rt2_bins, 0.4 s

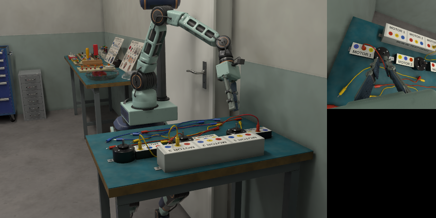R 571 238 956, 53 -10 -84, 40 -85 35, 17. Base. Camera 1827 -480 1333, -92 30 -26, 32 95 -2

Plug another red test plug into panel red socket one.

0 116 90 129 88 153 162 223 128 128 128
